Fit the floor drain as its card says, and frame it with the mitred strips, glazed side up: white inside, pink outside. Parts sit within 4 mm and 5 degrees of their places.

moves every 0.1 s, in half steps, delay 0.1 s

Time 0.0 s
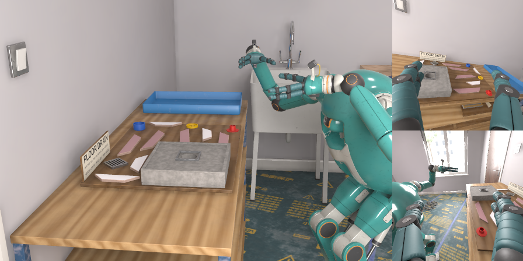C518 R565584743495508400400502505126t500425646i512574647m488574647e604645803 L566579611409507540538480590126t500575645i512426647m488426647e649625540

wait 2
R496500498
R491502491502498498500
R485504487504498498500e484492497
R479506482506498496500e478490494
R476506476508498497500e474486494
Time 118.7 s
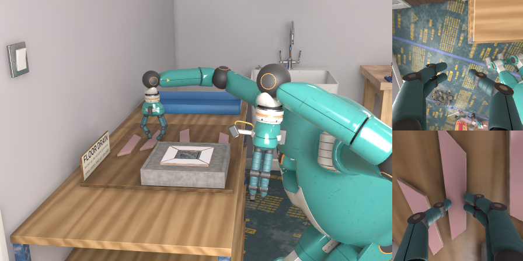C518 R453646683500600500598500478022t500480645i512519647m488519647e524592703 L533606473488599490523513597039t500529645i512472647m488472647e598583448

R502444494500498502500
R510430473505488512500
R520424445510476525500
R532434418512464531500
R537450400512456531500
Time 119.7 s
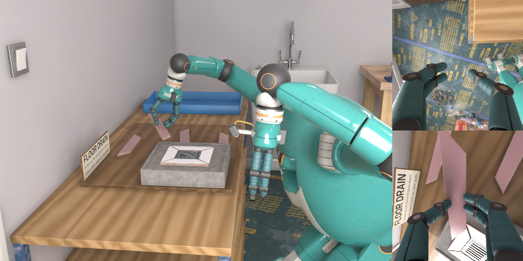C518 R466622645468595501588530538022t500480645i512519647m488519647e528585704 L533606473488599490523513597039t500529645i512472647m488472647e598583448

R536492388506448494500e447492452
R536496388506448496500
R536498386506448498500
R536500386506448494500
R536504386507450490500
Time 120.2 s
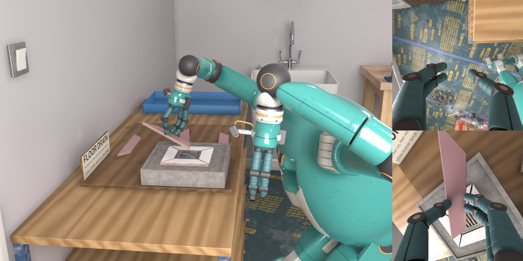C518 R476620614471595493560524577022t500480645i512519647m488519647e514583690 L533606473488599490523513597039t500529645i512472647m488472647e598583448

R536508386509450485500e443496404
R534512390512450479500e448496392
R529516406514456477500e457500397
R521520427514466477500
R514518449511476483500
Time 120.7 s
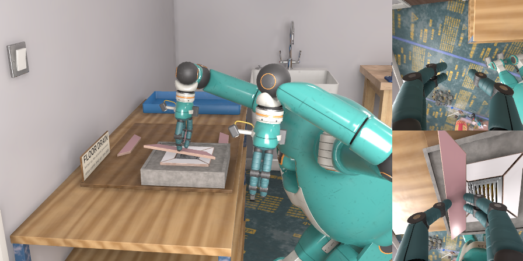C518 R485624586492600495523507597022t500480645i512519647m488519647e499582664 L533606473488599490523513597039t500529645i512472647m488472647e598583448

R508518469507486488500
R505514484502492494500
R503512492
R500506498500500500500
hold
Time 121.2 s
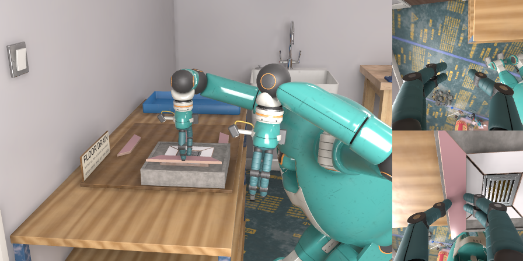C518 R487628580500600499514501599022t500480645i512519647m488519647e496585652 L533606473488599490523513597039t500529645i512472647m488472647e598582448

hold
R496512500
R494524498
R496526498
R498518500
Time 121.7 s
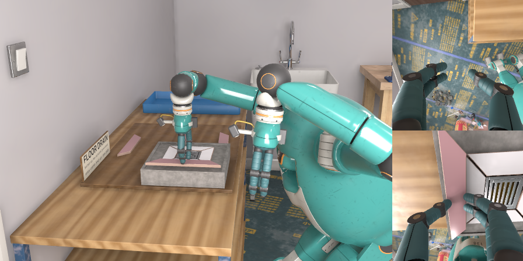C518 R486632580500600500514500599022t500480645i512519647m488519647e495586652 L533606473488599490523513597039t500529645i512472647m488472647e598582448

R500514500
R500510500
hold
R500500500
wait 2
Rt500514494i500490496m500489496
Rt500507497i500495498m500495498
Rt500499499i500502499m500502499
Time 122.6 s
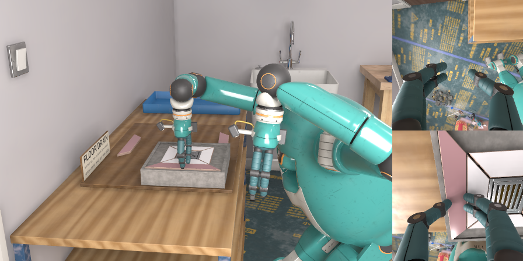C518 R486634580500600500514500599022t500480645i512519647m488519647e495588653 L533606473488599490523513597039t500529645i512472647m488472647e598582448

Rt500496500i500504500m500504500
Ri500504500m500504500
hold
hold
R500498500
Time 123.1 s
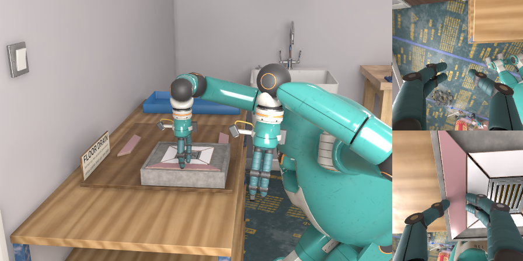C518 R486634580500600500514500599029t500476645i512523646m488522646e495588653 L533606473488599490523513597039t500529645i512472647m488472647e598582448

hold
hold
hold
R500486500
R498472506500502502500
R486472529493512512500
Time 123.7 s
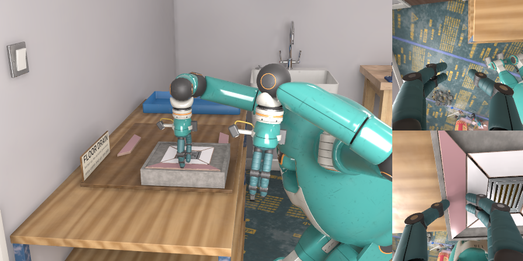C518 R486633580500600500514500599029t500476645i512523646m488523646e495587653 L533606473488599490523513597039t500529645i512472647m488472647e598582448

R470480554484526521500
R454486581480540529500
R443492598482548531500
R438496604484550525500e551496602
R437498604487550517500
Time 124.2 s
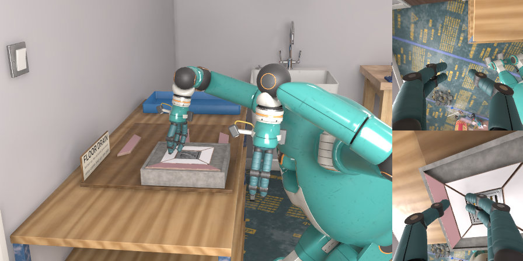C518 R476628596478597490538518591030t500476645i512523646m488523646e502586673 L533606473488599490523513597039t500529645i512472647m488472647e598582448

R437500602491552509500
R437502602494552504500
R437502602492550501500
R437504602492550501500
R437506602492550499500
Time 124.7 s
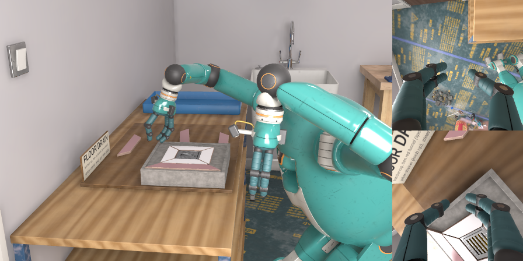C518 R459628624466594495573530561030t500476645i512523646m488523646e513587691 L533606473488599490523513597039t500529645i512472647m488472647e598583448

R437508602492550497500
R437510602493550491500e506502506
R437514600491550485500e491500491
R442516586492544477500
R451518575492538471500
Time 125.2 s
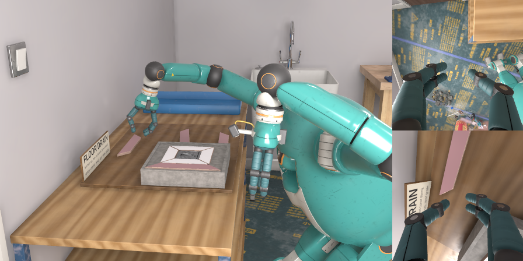C518 R441630652472596502595527518030t500476645i512523646m488523646e515588694 L533606473488599490523513597039t500529645i512472647m488472647e598583448

R455522565494534472500
R462532555494528473500
R471542540496520476500
R484542523499512486500
R495534508
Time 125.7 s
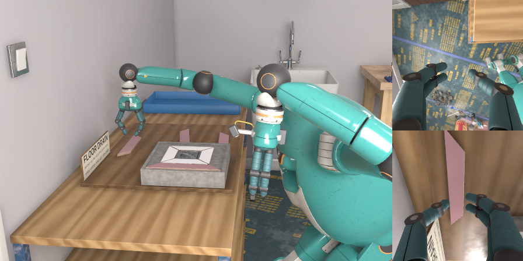C518 R431638669498600500599502489030t500476645i512523646m488523646e504593680 L533606473488599490523513597039t500529645i512472647m488472647e598582448

R500524502
R500516500
R500508500500500500500
hold
hold
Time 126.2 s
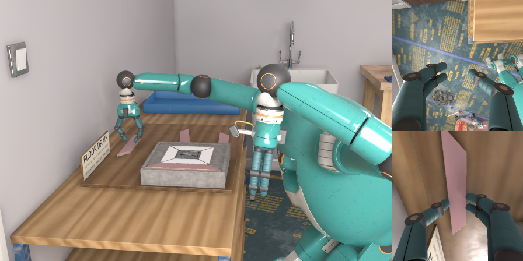C518 R430644670500600500599500487030t500476645i512523646m488523646e503595680 L533606473488599490523513597039t500529645i512472647m488472647e598582448

R502508504
R504516506500502500500
R502518506
R500512502
hold
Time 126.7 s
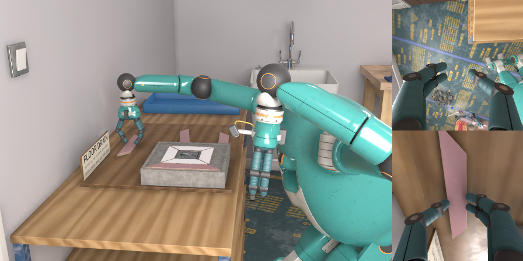C518 R430647671500600500599500486030t500476645i512523646m488523646e503596681 L533606473488599490523513597039t500529645i512472647m488472647e598582448

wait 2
Rt500504500i500496500m500495500
hold
Rt500504500i500496500
R500502500t500504500i500496500m500495500
Rt500504500i500496500m500501500
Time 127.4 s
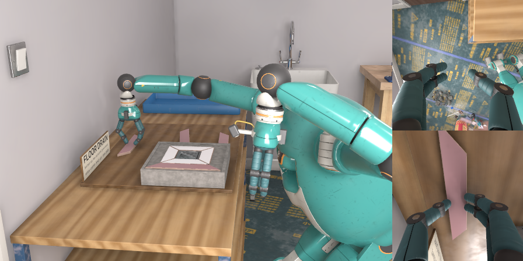C518 R430647670500600500599500486022t500480645i512519646m488519647e503597681 L533606473488599490523513597039t500529645i512472647m488472647e598582448

Rt500501500i500499500m500499500
Rt500506498i500496499m500495498
Rt500511496i500491497m500490497
Rt500515494i500488496m500487496
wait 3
R500492500
R500480500
R502464496500500504500
R507454488501500512500
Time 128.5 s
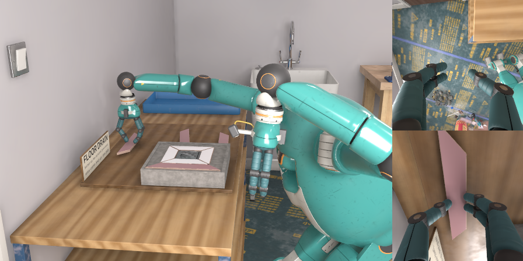C518 R430644670500600500599500486022t500480646i512519647m488519647e503596680 L533606473488599490523513597039t500529645i512472647m488472647e598583448

R516450475504500522500
R525452462506500530500
R529456452506500534500
R541460435502500534500
R550464413498498530500
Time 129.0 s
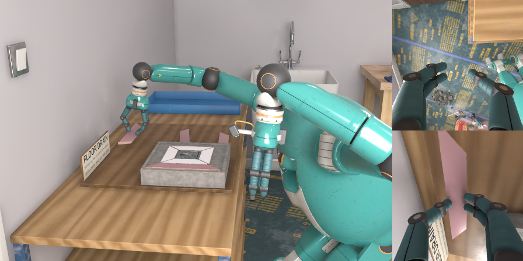C518 R436632661475597504596525486022t500480646i512519647m488519647e513590692 L533606473488599490523513597039t500529645i512472647m488472647e598582448

R557470404495498518500
R555476400494498506500e497486492
R555484400492498497500e483488479
R555490398492498495500e476490470
R555494400493498485500e465494457
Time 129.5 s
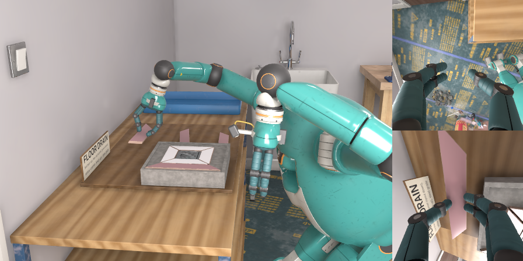C518 R451626635465594498593534486022t500481646i512519647m488519647e515587694 L533606473488599490523513597039t500529645i512472647m488472647e598583448

R553498402496500472500e452492436
R542502417501500464500
R533506434505500464500
R521506455504500472500
R514506473503498480500
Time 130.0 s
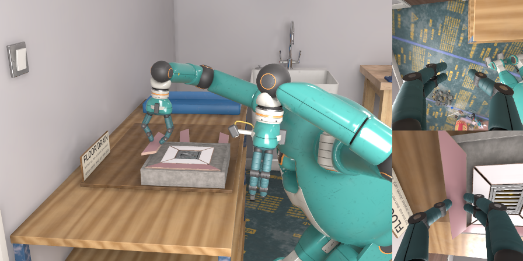C518 R463626612491600498599509486022t500480646i512519647m488519647e504585678 L533606473488599490523513597039t500529645i512472647m488472647e598583448

R509506487503498486500
R505506490501500492500
R500504496
R500502498500500498500
hold
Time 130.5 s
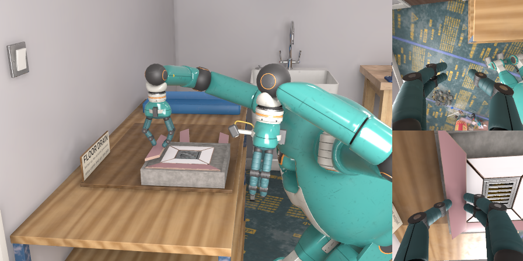C518 R465628609500600500599500486022t500480646i512519647m488519647e501586672 L533606473488599490523513597039t500529645i512472647m488472647e598583448

hold
R498512498
R496524494
R498524496
R498518498
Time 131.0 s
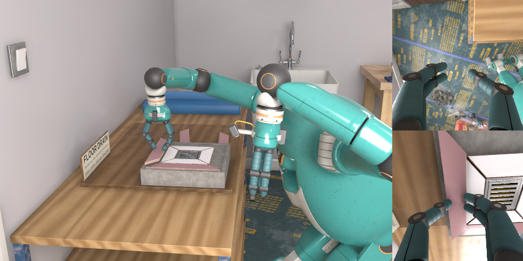C518 R464631609501600500599499486022t500480646i512519647m488519647e500588671 L533606473488599490523513597039t500529645i512472647m488472647e598583448

R500514500
R500510500
R500504500
hold
hold
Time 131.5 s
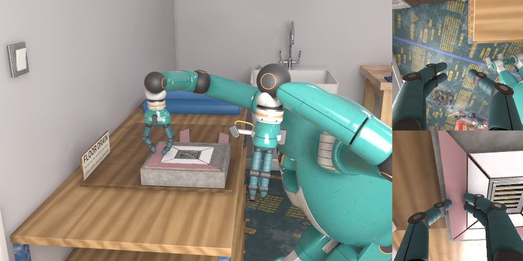C518 R464634608500600500599500486022t500480646i512519647m488519647e500589672 L533606473488599490523513597039t500529645i512472647m488472647e598583448

Rt500513495i500490496m500489496
Rt500506497i500495498m500495498
R500498500t500499499i500501499m500501499
R500496500t500496500i500504500m500504500
Rt500495500
Rt500496500
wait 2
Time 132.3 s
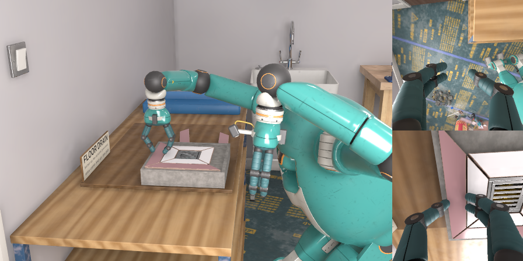C518 R464634608500600500599500486029t500476645i512522647m488522647e500589671 L533606473488599490523513597039t500529645i512472647m488472647e598583448

R500488500
R500474504500500504500
R500470524497496518500
R497474548496494532500
R492468578498492532500
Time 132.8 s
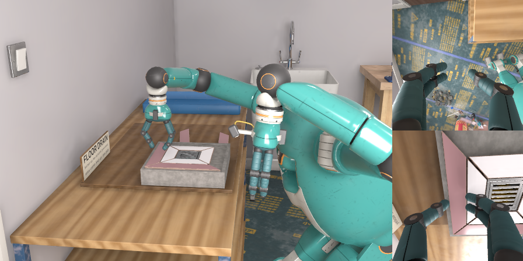C518 R464629610495600499599505487030t500476645i512523647m488523647e502587674 L533606473488599490523513597039t500529645i512472647m488472647e598583448

R489462599502488526500
R486458607507486521500e563482573
R489458605509488515500
R489462593509490513500
R491472574507492511500
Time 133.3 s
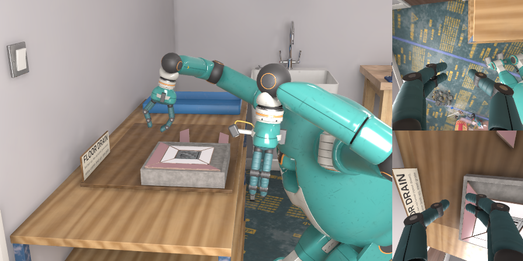C518 R461619636472596500596528498030t500476645i512523647m488523647e517584694 L533606473488599490523513597039t500529645i512472647m488472647e598582448

R495484542504496506500
hold
hold
hold
R500500500
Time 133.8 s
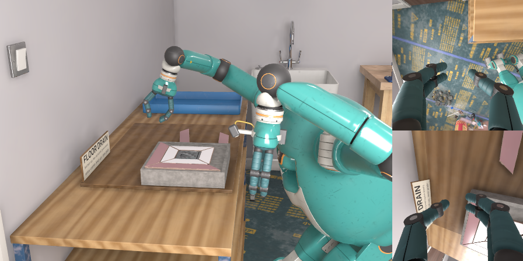C518 R459615646467594501594533503030t500476645i512523647m488523647e523583700 L533606473488599490523513597039t500529645i512472647m488472647e598582448

hold
B498502497
B493509490
B487517479
B482525470
B479528466
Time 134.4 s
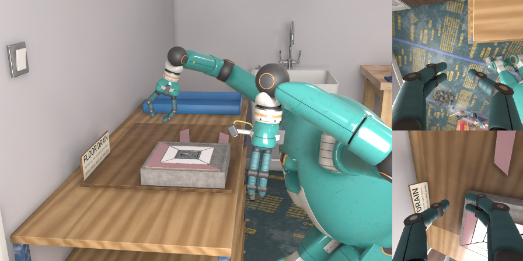C518 R464616648467594502594533500030t500476645i512523647m488523647e530583699 L532606473488599490526513596039t500529645i512472647m488472647e597582445

B480527468
B483522474
B490514483
hold
hold
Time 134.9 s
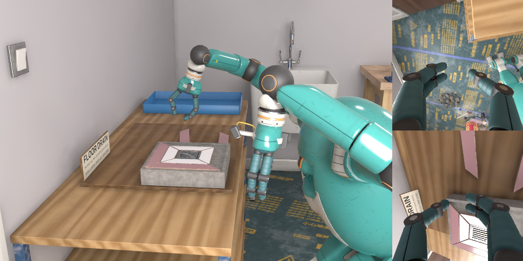C518 R483615650467594506594533490030t500476645i512523647m488523647e553583695 L533606469487599492536513593039t500529645i512472647m488472647e594582436

hold
hold
hold
hold
hold
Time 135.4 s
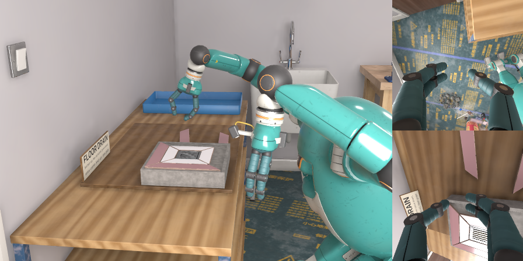C518 R482615651467594506594533490030t500476645i512523647m488523647e553583695 L532606470487599492536513593039t500529645i512472647m488472647e593582436

hold
hold
R501512518500498496500
R499528540501496492500
R499546564501494488500
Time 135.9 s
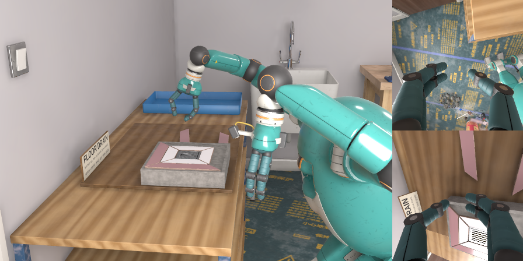C518 R482617653469595506595531491030t500476645i512523647m488523647e553584696 L532606469487599492536513593039t500529645i512472647m488472647e594582436

R500556580503490486500
R499564592503488486500
R499566596503488484500
R500558584499490480500
R499546566496492476500
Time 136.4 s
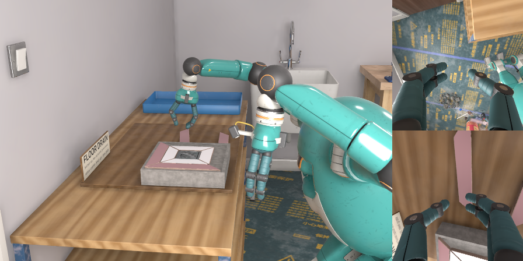C518 R483633676482598506598518500030t500476645i512523647m488523647e560588701 L532606470487599492536513593039t500529645i512472647m488472647e594582436

R499532546494496477500
R498520528493498481500
R499510514497498488500
R499506508499498492500
hold
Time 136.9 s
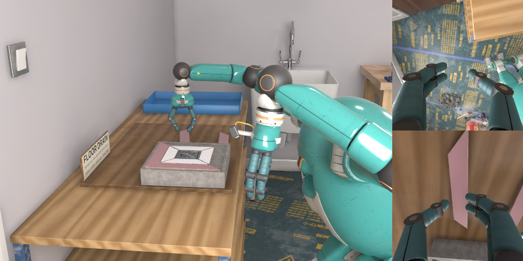C518 R483639685499600500600501504030t500476645i512523647m488523647e556591699 L532606470487599492536513593039t500529645i512472647m488472647e594582436

hold
R500500498500500500500
hold
R500502500
R504516504
R508530507500502500500
R508532505
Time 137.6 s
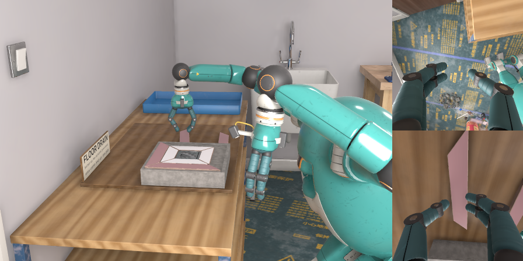C518 R483641686500600500600500504030t500476645i512523647m488523647e555591699 L532606470487599492536513593039t500529645i512472647m488472647e594582436

R504526502
R500518502
R500512500
R500506500
hold
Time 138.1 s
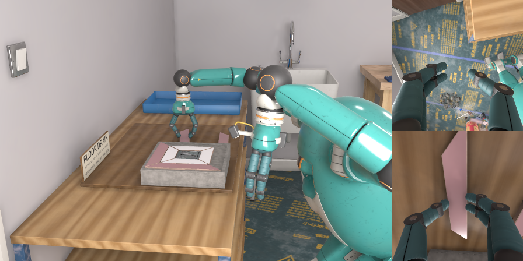C518 R484647687500600500600500503030t500476645i512523647m488523647e557592700 L532606470487599492536513593039t500529645i512472647m488472647e594582436

hold
Rt500507501i500499500m500499500
Rt500502500i500497499m500497499
Rt500505499i500495499m500494499
Rt500505497i500493498m500492498
Rt500506498i500493499
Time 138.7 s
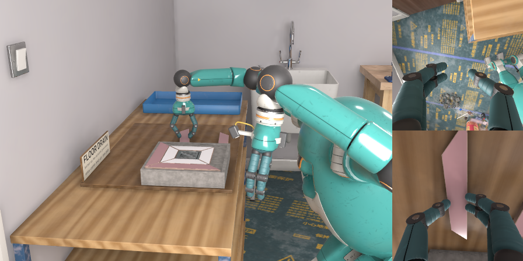C518 R484647687500600500600500503026t500478645i512521646m488521646e557592700 L532606470487599492536513593039t500529645i512472647m488472647e594582436

Rt500505499i500494499m500494499
Rt500507498m500493498
Ri500493498
Rt500509497m500492498
Ri500492498
Rt500510496i500492497m500491497
R500500500
Rt500512496i500491497m500490497
Rt500513495i500490496m500489496
R500498500
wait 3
R500486498
R500472498500500502500e502486498
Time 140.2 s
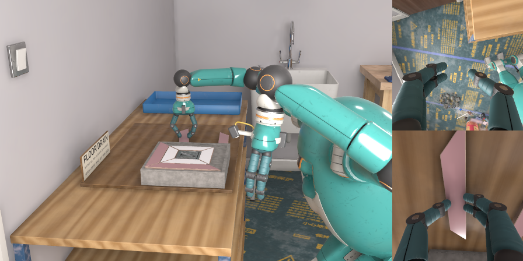C518 R484647687500600500600500503022t500479645i512518646m488518646e557592700 L532606470487599492536513593039t500529645i512472647m488472647e594582436

R503458492502500504500
R507444484505500508500
R517428465509502519500
R526418444512504527500
R534422422510504531500
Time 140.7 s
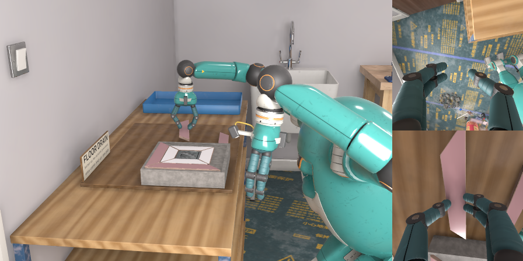C518 R485635683492600503600508502022t500479645i512518646m488518646e560588701 L532606470487599491536513593039t500529645i512472647m488472647e594582436

R537434408506504528500
R539450401501504520500
R541460397495506512500
R540470393490506501500
R536476390488504497500e452486473
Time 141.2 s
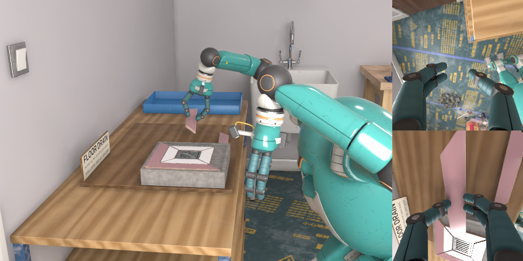C518 R495618658471595508596529499022t500479645i512518646m488518646e564584702 L532606470487599491536513593039t500529645i512472647m488472647e594582436

R520486387488504497500e440484464
R506494384488504497500e429488455
R512502385489504491500e427490449
R528508390491504485500
R543516397494504477500
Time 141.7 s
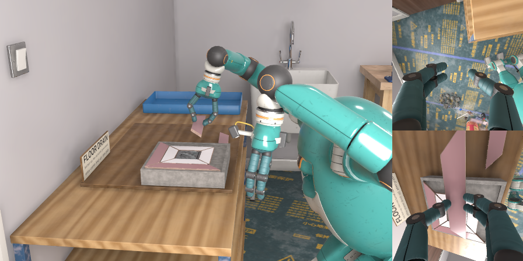C518 R501615627475597500596525492022t500479645i512518646m488518646e548581691 L532606470487599491536513593039t500529645i512472647m488472647e594582436

R553524405496504474500
R552532423500504474500
R544536445504504478500
R528534466503502484500
R515528481
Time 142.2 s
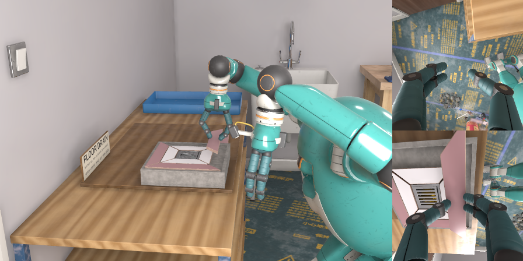C518 R514623605496600499599504487022t500479645i512518646m488518646e533581676 L532606470487599491536513593039t500529645i512472647m488472647e593582436

R507522492500500496500
R502516498
hold
R500500500
hold
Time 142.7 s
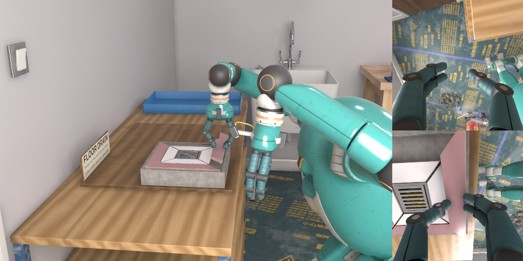C518 R517628602500600500599500487022t500479645i512518646m488518646e530583674 L532606470487599492536513593039t500529645i512472647m488472647e594582436

hold
R496512496
R494524494
R496526494500502500500
R498520498
R500514500
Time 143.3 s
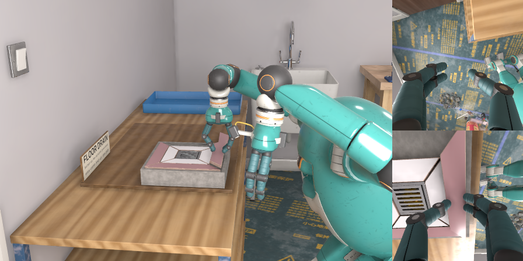C518 R516632601500600500599500486022t500479645i512518646m488518646e529585673 L532606470487599492536513593039t500529645i512472647m488472647e594582436

R500510500
hold
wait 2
Rt500512496i500491497m500491497
Rt500506498i500497498m500496498
R500498500t500499500i500502500m500502500
